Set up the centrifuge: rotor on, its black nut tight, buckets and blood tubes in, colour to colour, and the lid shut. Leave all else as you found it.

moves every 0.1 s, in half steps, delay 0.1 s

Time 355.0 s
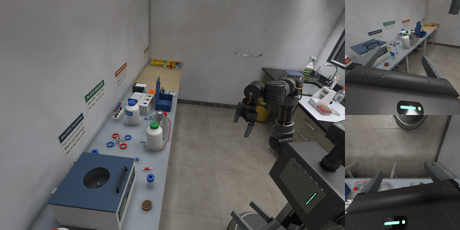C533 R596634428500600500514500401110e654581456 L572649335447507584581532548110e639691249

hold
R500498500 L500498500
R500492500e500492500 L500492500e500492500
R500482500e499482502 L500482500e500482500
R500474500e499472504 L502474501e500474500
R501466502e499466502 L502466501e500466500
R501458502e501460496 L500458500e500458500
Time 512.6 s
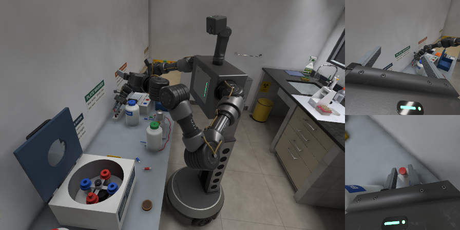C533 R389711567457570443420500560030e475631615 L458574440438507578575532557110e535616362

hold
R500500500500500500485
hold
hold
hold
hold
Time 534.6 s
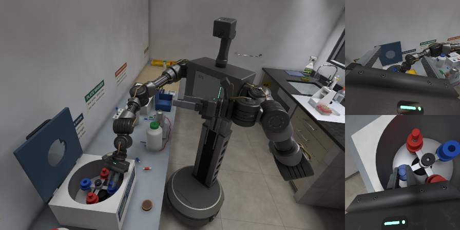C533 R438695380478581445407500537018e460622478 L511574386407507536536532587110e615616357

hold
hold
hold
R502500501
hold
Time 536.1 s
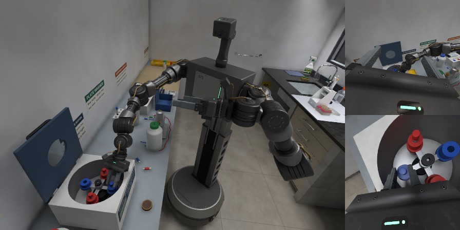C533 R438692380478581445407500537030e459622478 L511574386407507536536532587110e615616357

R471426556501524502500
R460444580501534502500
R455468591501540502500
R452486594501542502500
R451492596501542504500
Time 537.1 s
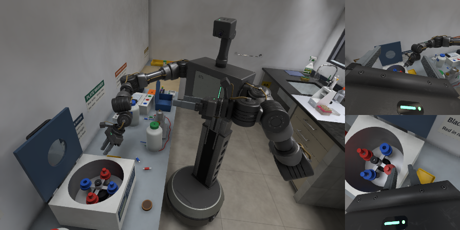C533 R417677423446579470447496585030e441615503 L511574386407507536536532587110e615616357

R458504600503542503500e484456518
R460504601503542505500e485446514
R464506604503542505500e488448513
R467506607501542502500e489448516
R468506609501542502500e492448514
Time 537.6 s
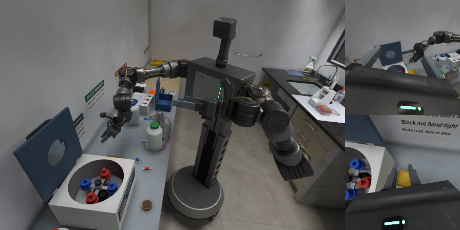C533 R407678448437577491480494598030e437604508 L511574386407507536536532587110e615616357

R471508608501542502500e495452511
R473508609503542503500e498454506
R476508610503544503500e500458508
R479510608501542502500e500460508
R478510610501542504500e500462508
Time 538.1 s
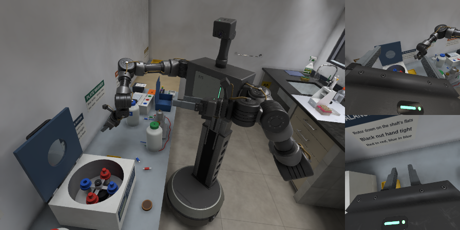C533 R401681475436575515516494599030e436593511 L511574386407507536536532587110e615616357

R480510613501542504500e500468508
R482510611501542502500e494486519
R486512613501542502500e489504532
R486512613501540502500e485514544
R486512613501540504500e486512548
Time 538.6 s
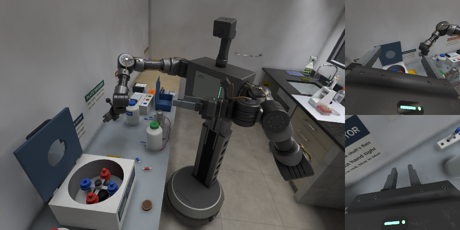C533 R397683500442573535547494588030e435589515 L511574386407507536536532587110e616616357

R488514613501540504500
R491512610501540502500
R492514612501542502500
R492514612501542502500
R492516612501540504500
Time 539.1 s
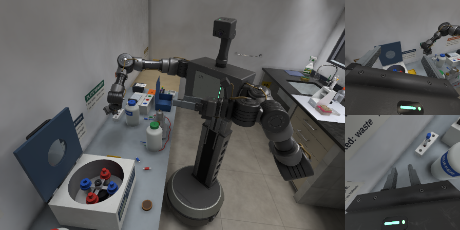C533 R394687528456572554575496566030e431593528 L511574386407507536536532587110e615616357

R493516610501540504500
R494516613501540504500e496518549
R495514611501540502500
R497514612501540504500
R497516610501540504500
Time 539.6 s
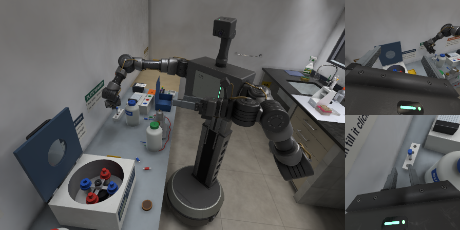C533 R392691556475570567593498537030e430598542 L511574386407507536536532587110e616616357

R498514593501534502500
R498510572501526502500
R499506539499514502500
R502502515
hold
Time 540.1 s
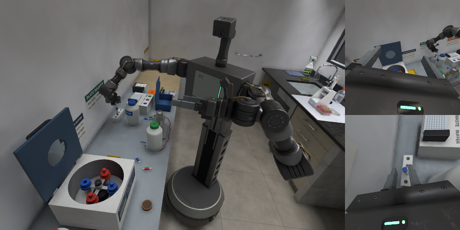C533 R392694574490570571599500514030e430602551 L510574386407507536536532587110e616616357

R501498498
hold
R498518506
R497550516
R498568520
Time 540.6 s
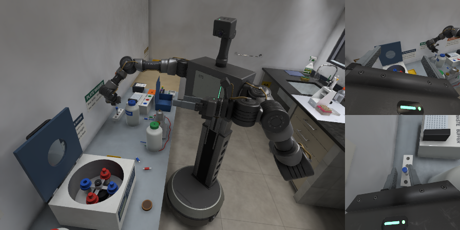C533 R392696575490569571599500515030e430603551 L511574386407507536536532587110e616616357

R496564520e505556497
R497552516e507552506
R499542516e506546508
R500528513e505530506
R500514506500500500500
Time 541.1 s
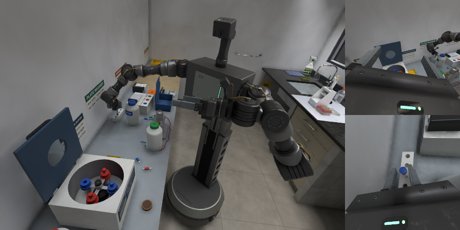C533 R391710580490569571599500514030e432616550 L510574386407507536536532587110e615616357

hold
hold
R501500498500500500485
R500500500
hold
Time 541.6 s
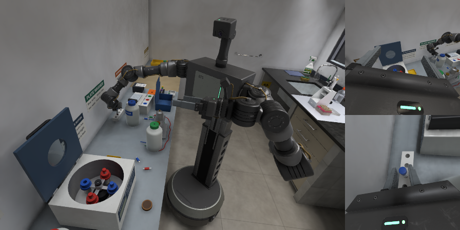C533 R391711580490569571599500514030e432618550 L511574386407507536536532587110e615616357

hold
hold
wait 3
R500456500
R500416500500498500500
R496408493500488500500
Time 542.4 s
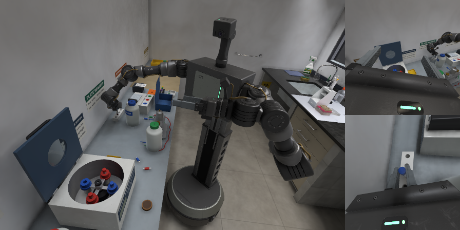C533 R391708580490569572599500514018e432616552 L510574386407507536536532587110e615616357

R494428486500474500500
R490452483500466500500
R489470480500462500500
R489482480500462500500
R487484480500462500500
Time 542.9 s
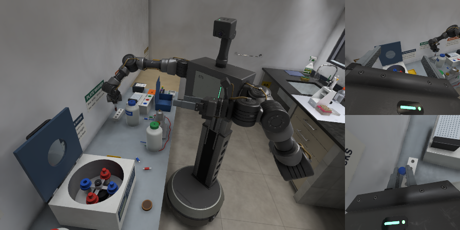C533 R389692577475569567594500535018e432602563 L511574386407507536536532587110e615616357

R487484480500462500500
R490484478500462500500
R490486478500462500500
R490486478500462500500
R492486479500462500500
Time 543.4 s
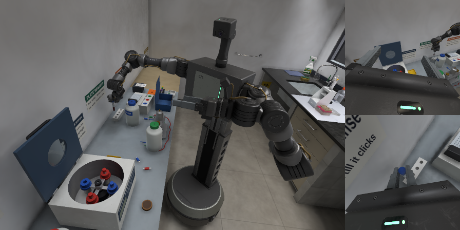C533 R386688571454569555577500564018e435598572 L511574386407507536536532587110e615616357

R490486476500462500500
R490486476500462500500e528508560
R490486476498462499500e532512570
R492486477498462499500e540516572
R492484477499462502500e541514568
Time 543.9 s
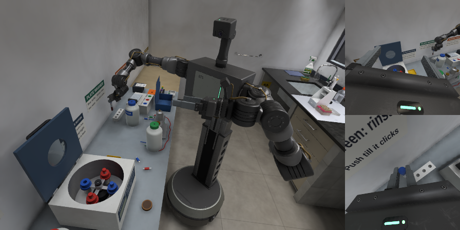C533 R384684565438570535549500587018e442599590 L511574386407507536536532587110e615616357

R493486481499468502500
R494488484499474502500
hold
R499498496500494500500
hold
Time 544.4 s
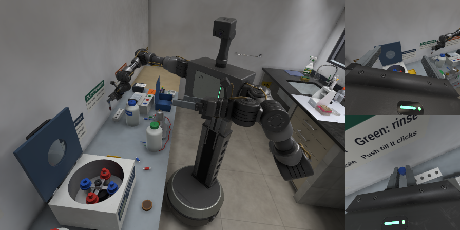C533 R382682561431569522530500595018e448601598 L511574387407507536536532587110e615616357

hold
hold
B500500504
B500500514
B500500529
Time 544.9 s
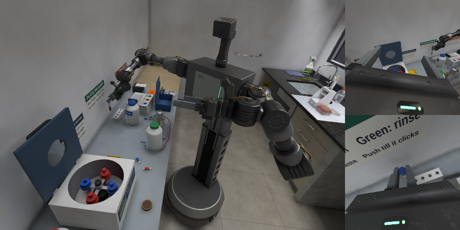C533 R381682558431569520528500596018e446601596 L512574386406507534535533588110e618616358

R502498494 L503500497 B500500543
L506500495 B500500555
R502496494 L506500495 B500500563
R501498496 L505500497 B500500569
B500500572
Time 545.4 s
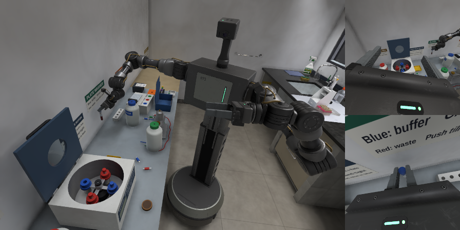C533 R376682519428569507510500600018e434601574 L536574374402507517518532593110e641616365

B500500571
B500500567
B500500559
B500500550
R499500504 B500500538
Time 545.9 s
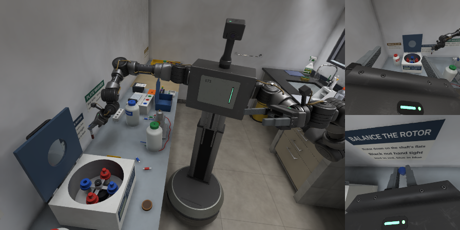C533 R380682468429569489485500599018e423601533 L572574367401507492494532594110e676616385

B500500523
R498500506 L495500503
R496502505 L493500502
R497502503
hold
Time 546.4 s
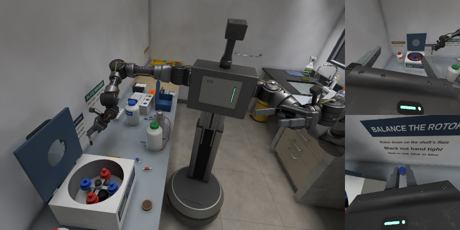C533 R382682457429569485479500598018e421601521 L579574367401507486489532594110e685616392

hold
hold
hold
hold
R503496497
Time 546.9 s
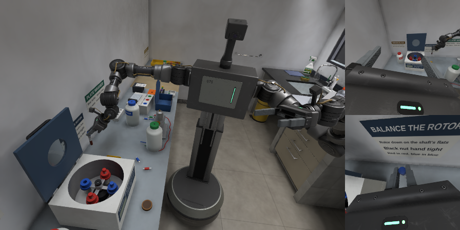C533 R383682457429569485479500598018e421601522 L579574367401507486489532594110e685616392

R522472473500494500500
R545444446500488500500
R556430431500484500500
R555428424500482500500
R552432421500482500500
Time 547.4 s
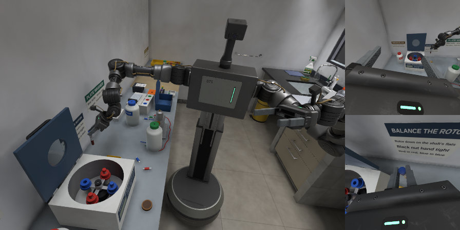C533 R391671447431569479471500596018e421598516 L579574367401507486489532594110e685616392

R549436416500482500500
R542442412500482500500e505460426
R540448405502482501500e510452422
R531454399500482500500e514454425
R523464392500482500500e516464430
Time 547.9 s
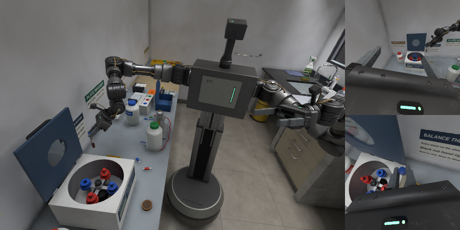C533 R402656425435569469456500590018e422590500 L579574367401507486489532594110e685616392

R509478390500482500500
R499492387500484500500
R493514390500484500500
R491534395500484500500
R492560412498486499500
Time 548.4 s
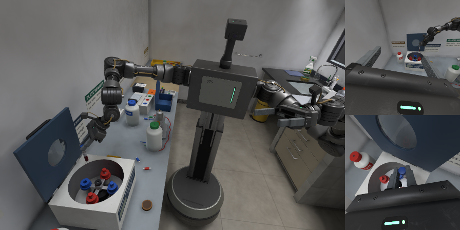C533 R403655395441570459443499582018e427586478 L579574367401507486489532594110e685616392

R495578432498490499500
R495582459
R497572482500496500500
R499544498
hold
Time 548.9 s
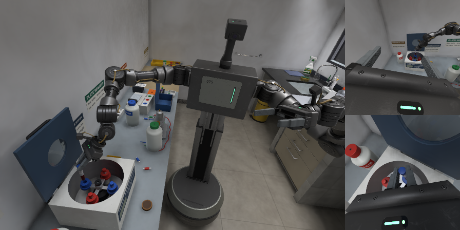C533 R402672384443570457439500579018e430594470 L579574366401507486489532594110e685616392

hold
hold
hold
R500516500
R500532500
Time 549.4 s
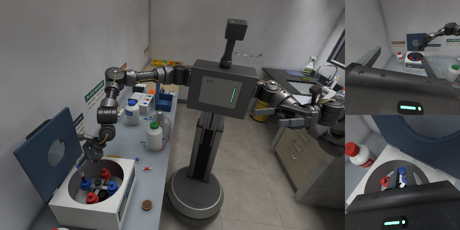C533 R402672384443570456439500579018e430596470 L579574367401507486489532594110e685616392

R499548502
R500554500
R500564500
R500570500
R499566502
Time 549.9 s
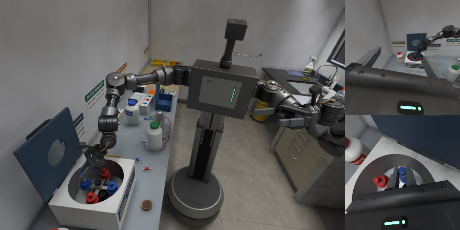C533 R402688384443570456439500579018e431604467 L579574367401507486489532594110e685616392

R501556502
R502532501
hold
hold
hold
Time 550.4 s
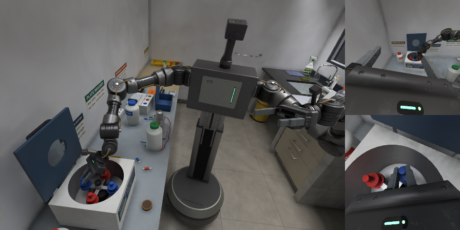C533 R402695384443569456439500579018e433609466 L579574367401507486489532594110e685616392

hold
hold
hold
R499502502500500500512
hold
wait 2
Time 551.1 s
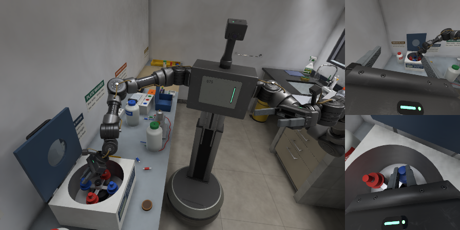C533 R402695384443569456439500579018e433609466 L579574367401507486489532594110e685616392

hold
R500502500501500498500
hold
R498500499
hold
hold
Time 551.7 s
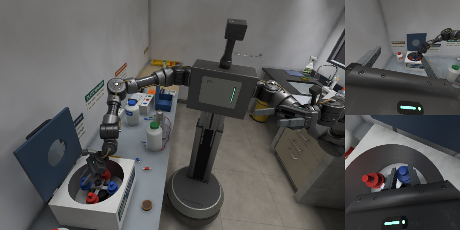C533 R402695384443570456439500579030e433609466 L579574367401507486489532594110e685616392

hold
hold
hold
hold
hold
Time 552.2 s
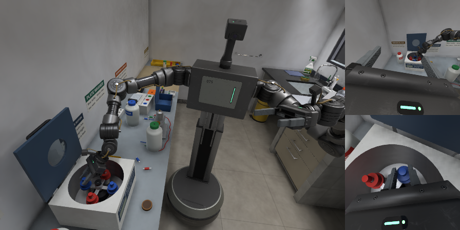C533 R402695384443570456439500579030e432609466 L579574367401507486489532594110e685616392

hold
hold
hold
hold
R500470500e497480503
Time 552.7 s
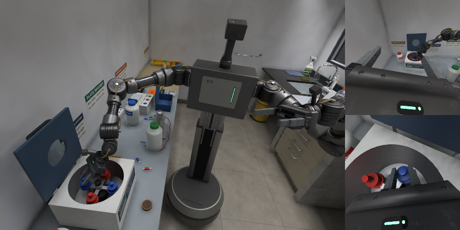C533 R402695384443570456439500579030e432609466 L579574367401507486489532594110e685616392

R503438503e492462512
R509408513500498500500e479444529
R519398528502494501500e478440546
R526390541502490501500e475438564
R533392551502488501500e475446572
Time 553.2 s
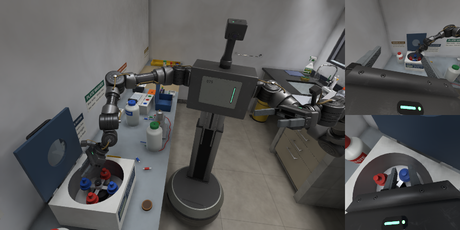C533 R404680387444570455437500578030e429599472 L579574366401507486489532594110e685616392

R534396554502486501500e478450569
R536396556504486501500
R536398554504486501500
R538396557504486501500
R538396557504486501500
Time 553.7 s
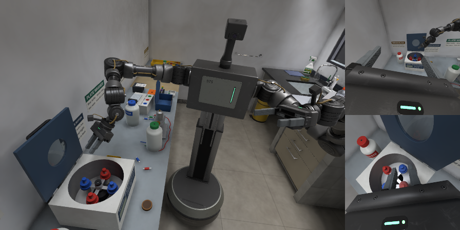C533 R413654400449570450429498570030e424587489 L579574367401507486489532594110e685616392

R536396556504486501500e498460556
R532396553504486501500e503450553
R529392552504484501493e508442559
R523388550504482501500e511442562
R514386546504480501500e509460561
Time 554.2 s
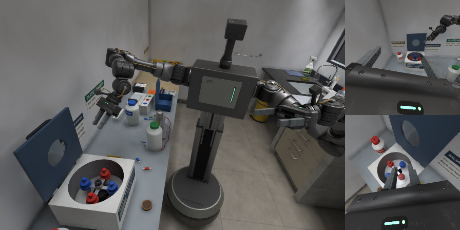C533 R422625415456571445419495559024e424574507 L579574367401507486489532594110e685616392

R494388534506476502500e508474550
R474394519508474502500e507480540
R443410496506470502500
R420434473506470502500
R403462453506472502500
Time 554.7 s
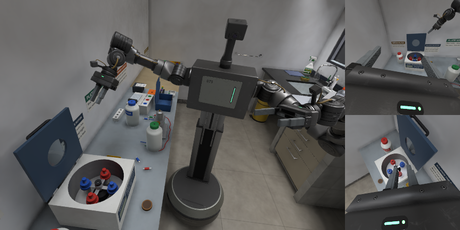C533 R418601421466573440409492541023e426570516 L579574367401507486489533594110e685616392

R396484441505476504500
R393500438503478503500
R397506439503480503500
R402516442503480503500
R408526444503482503500
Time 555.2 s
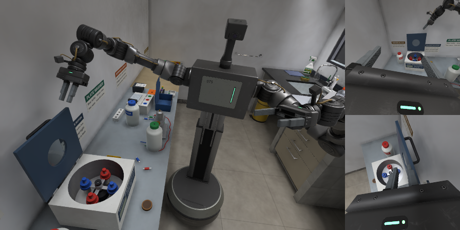C533 R393597407479575438403490520023e427565504 L579574367401507486489532594110e685616392

R428540454501486502500
R449550467501490502500
R473540484
R488520497
hold
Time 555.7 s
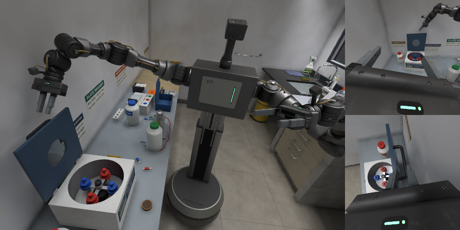C533 R377606397485576437401488509023e431566484 L579575366401507486489532594110e685616392

hold
hold
hold
R501500498
R501500498
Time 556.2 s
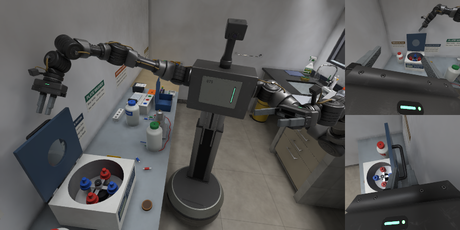C533 R377606398485576437401488509023e431566485 L579574367401507486489532594110e685616392

hold
hold
hold
hold
R492524483
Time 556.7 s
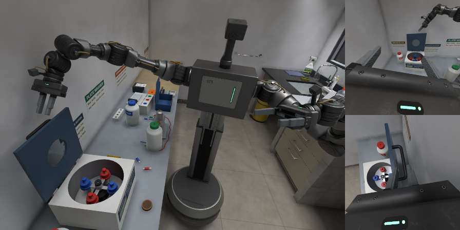C533 R377606397485576437401488509023e431566484 L579574367401507486489532594110e685616392

R487544467
R486556456
R488552455
R490542464
R493530475
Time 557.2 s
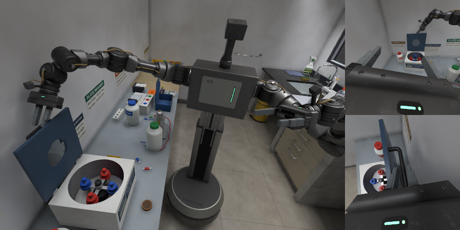C533 R374617389485576437401488509023e432571475 L579574366401507486489532594110e685616392

R498514487
hold
hold
R500500500499500502477
R500500500
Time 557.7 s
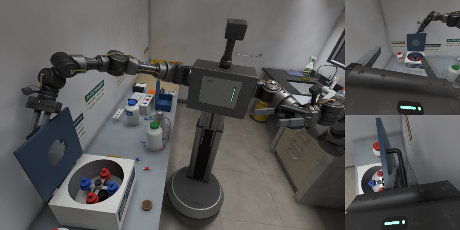C533 R373620386485576437401488509023e434574470 L579574367401507486489532594110e685616392

R499500502500500500500
hold
hold
hold
hold
hold
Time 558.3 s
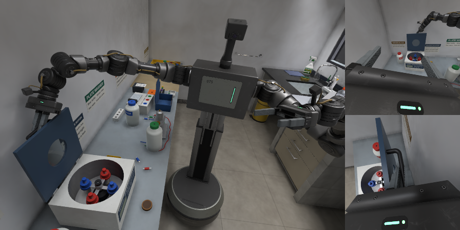C533 R373620386484576437401488510011e433574471 L579574367401507486489532594110e685616392

R503498505
hold
hold
hold
R524496503500498506500
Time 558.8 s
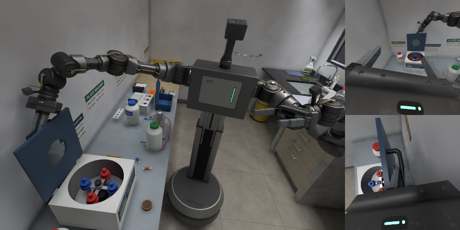C533 R373620386484576437401487510011e433574472 L579574366401507486489532594110e685616392

R550494500502498515500
R571496500502498521500
R580500498504498522500
R586506498503498524500e489494545
R590510497505498526500
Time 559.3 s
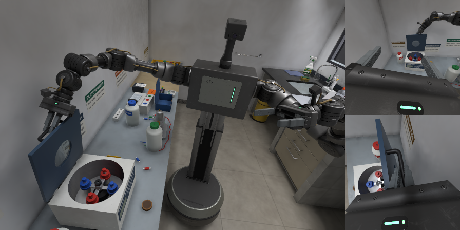C533 R386619385471573438405471510012e428574485 L579574366401507486489532594110e685616392

R590516497505498524500
R590522497505498520500
R586528498504496516500
R584534497503496511500
R584540499504498509500
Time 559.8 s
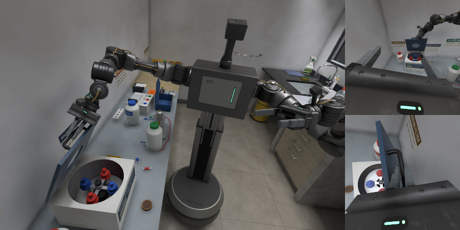C533 R408624383457566439413452509012e428572487 L579575366401507486489532594110e685616392

R584548499504498507500e514496458
R577552500504498507500e518494453
R575556499505498506500
R571562500
R568566501504500499500
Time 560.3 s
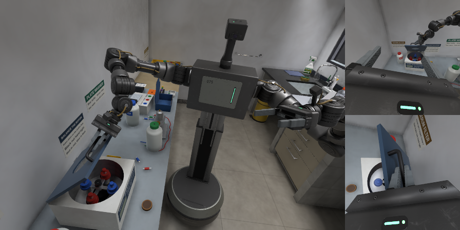C533 R427635381452563439417445509012e431572477 L579575366401507486489532594110e685616392

R562572501
R558576500
R554580501503498497500
R549582502
R543586502e519540456
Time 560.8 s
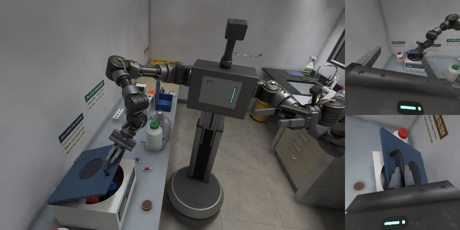C533 R442653380452563439417445509012e436578463 L579574366401507486489532594110e685616392

R539588503504500495500e521540456
R530588503
R526584503
R517566505e505550489
R511548505e498546499
